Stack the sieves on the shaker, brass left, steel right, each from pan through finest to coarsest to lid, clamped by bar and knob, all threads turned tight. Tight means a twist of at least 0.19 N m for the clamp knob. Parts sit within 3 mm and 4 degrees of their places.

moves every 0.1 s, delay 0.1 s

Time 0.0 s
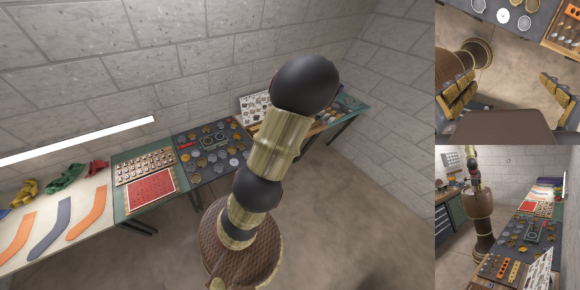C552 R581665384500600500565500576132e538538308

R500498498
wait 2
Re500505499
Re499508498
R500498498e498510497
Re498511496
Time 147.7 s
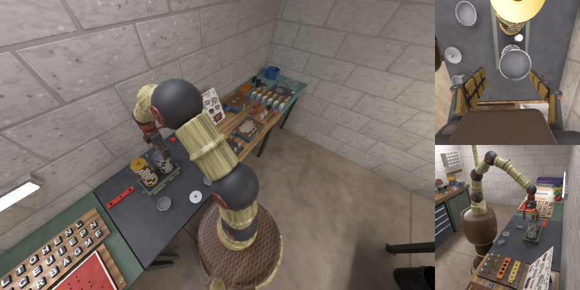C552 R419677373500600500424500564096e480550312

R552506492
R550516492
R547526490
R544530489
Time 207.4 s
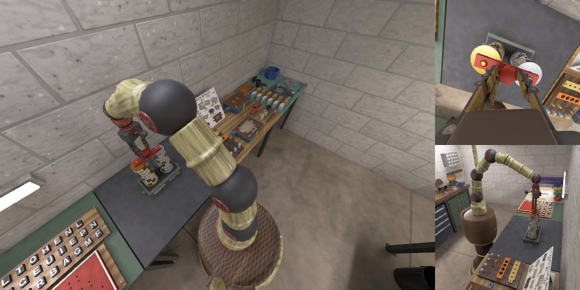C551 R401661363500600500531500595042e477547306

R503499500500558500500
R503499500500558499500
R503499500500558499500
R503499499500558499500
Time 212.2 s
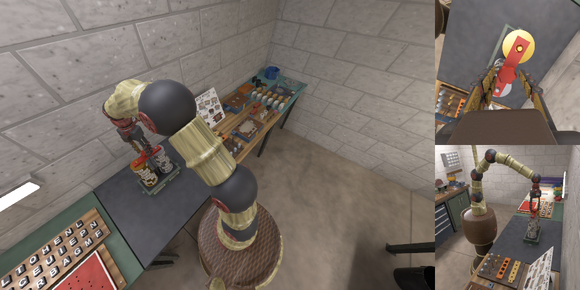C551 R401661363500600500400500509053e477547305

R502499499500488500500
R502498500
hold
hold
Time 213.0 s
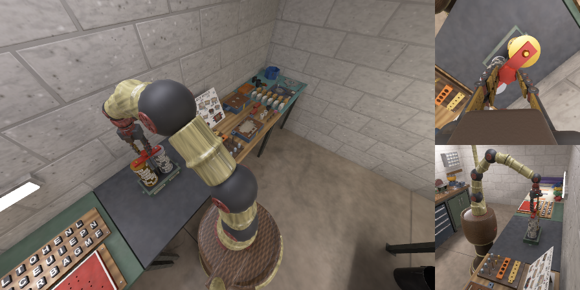C551 R401661362500600500401500489042e477547305

R502499500500504501500
R501499500500524501500
R501499500500546500500
R501499501500556500500
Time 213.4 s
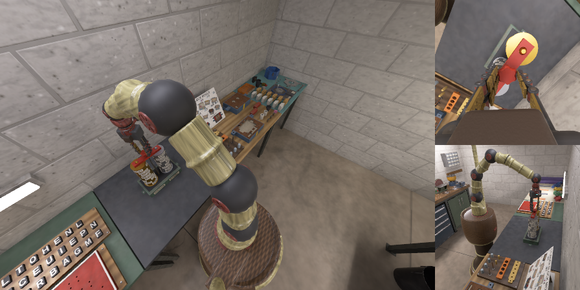C551 R401661362500600500400500504042e477547305

R501499501500558500500
R502499501500558500500
R502499501500558500500
R502499501500558500500
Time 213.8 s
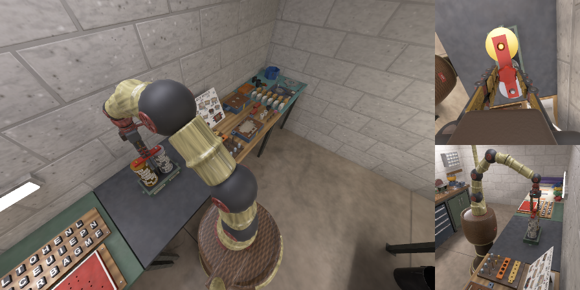C551 R400661363500600500438500578042e477547306

R502499501500558500500
R502499501500558499500
R502499501500558499500
R503499501500558499500
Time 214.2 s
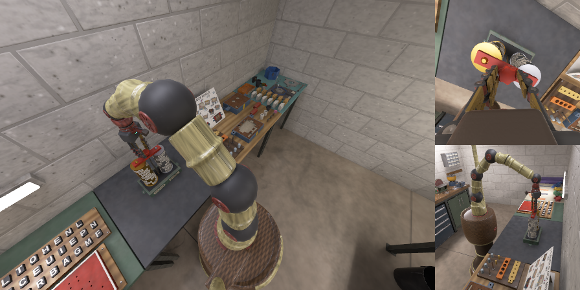C551 R401661363500600500530500595042e477547306

R503499500500558500500
R503499500500558500500
R503499500500558499500
R503499500500558499500
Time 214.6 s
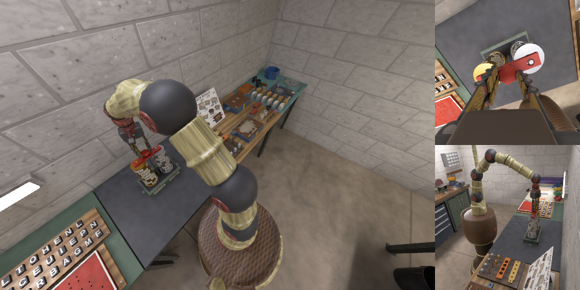C551 R401661363500600500592501538042e478547306

R503499500500558499500
R503499499500558499500
R503499499500558499500
R502499499500558499500
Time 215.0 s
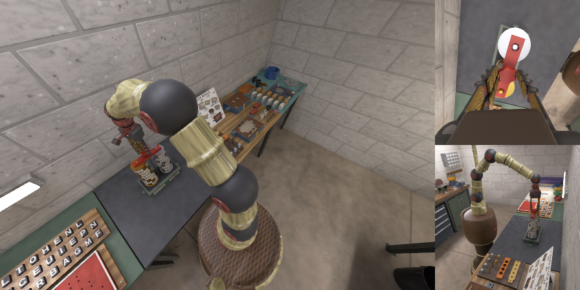C551 R401661363499600500589501454042e478547305

R502499499500558499500
R502499499499558499500
R502499499499558499500
R502499499499558499500
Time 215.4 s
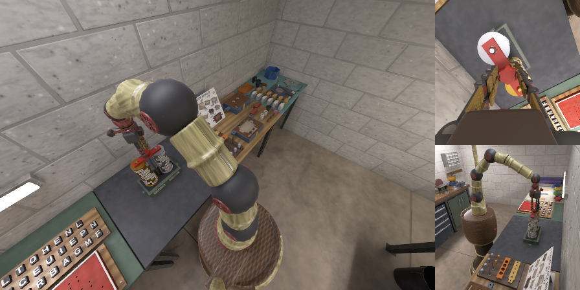C551 R401661363499600501522501402042e478547305

R501499499499554499500
R502499499499534499500
R502499500499513500500
hold
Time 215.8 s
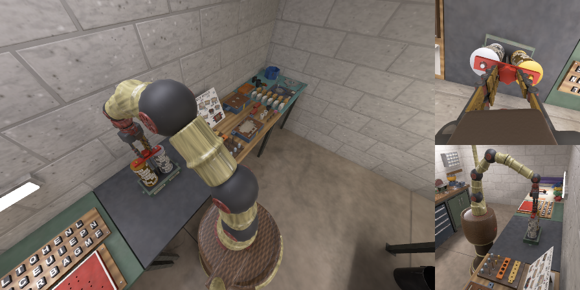C552 R401661362500600501460501408042e478547305

hold
R502499500499500500511
hold
hold
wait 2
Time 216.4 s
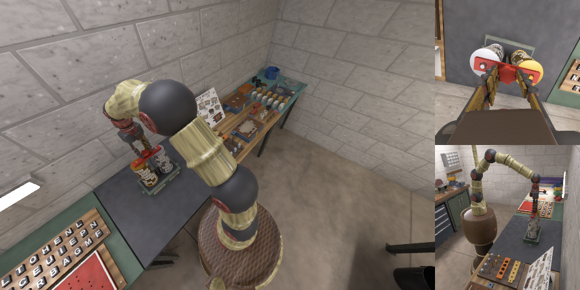C551 R401661363500600501459501409042e478547305

hold
R501498500500496500500
R501498500500476500500
R502498500500456501500
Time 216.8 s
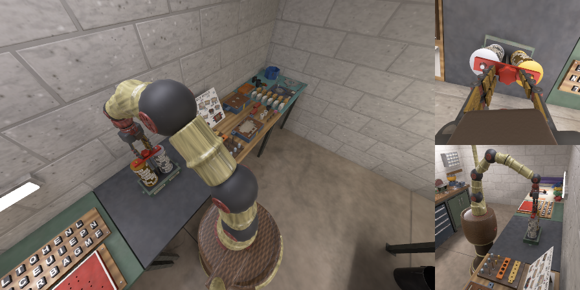C552 R401661362500600500461500408053e477547305

R502498500500446501500
R503498501500444500500
R502498501500444500500
R501498501499445500500
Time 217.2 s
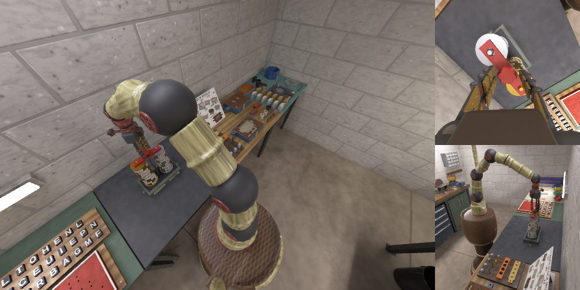C551 R401661363500600500534500406053e478547305

R501498501500445500500
R502499501500444500500
R502498500500444500500
R502498500499445501500
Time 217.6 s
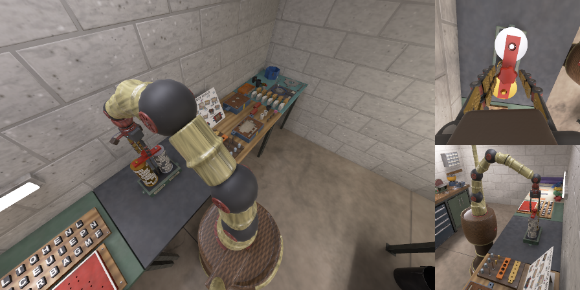C552 R401661363500600500593500462053e477547305

R501498500499445501500
R501499501500444500500
R501499501500444500500
R501498500500444500500
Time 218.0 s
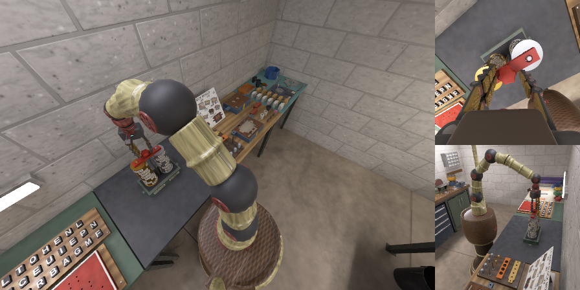C551 R401661363500600500590500543053e477547306

R501498500500444501500
R501498499500445501500
R502498499500445500500
R501498500500444500500
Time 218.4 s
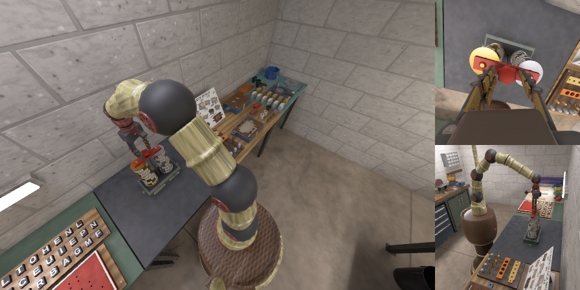C551 R401661363500600500528500596053e477547306

R501499500500444501500
R501499500500448501476
R502498499500468500500
R502498499500489500500
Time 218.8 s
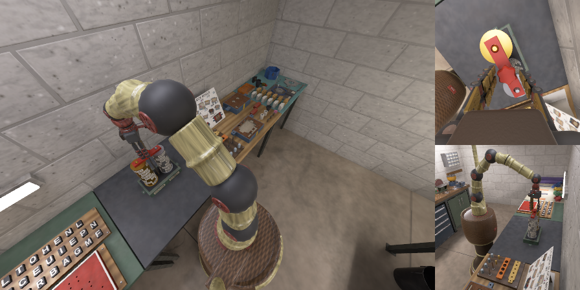C552 R401661363500600500457500590053e477547306

hold
hold
hold
hold
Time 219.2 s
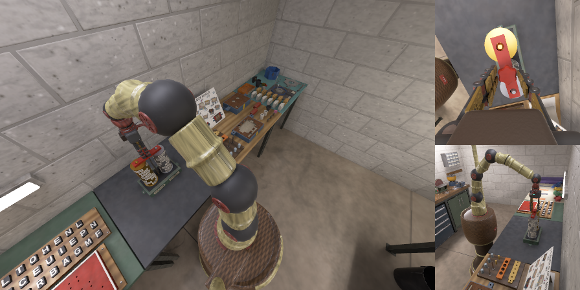C551 R401661363500600500441500581043e477547306

hold
hold
hold
R502498501500504500500
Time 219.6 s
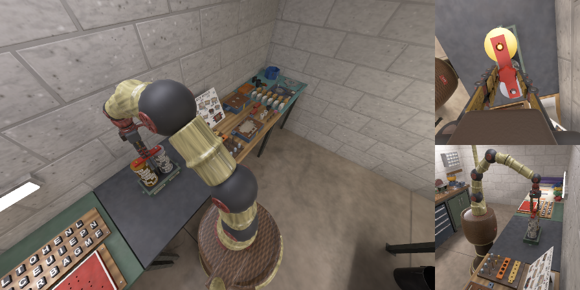C551 R401661363500600500441500581042e477547305

R502498501500523500500
R502499501500544500500
R502499501500554500500
R502499501500556500500
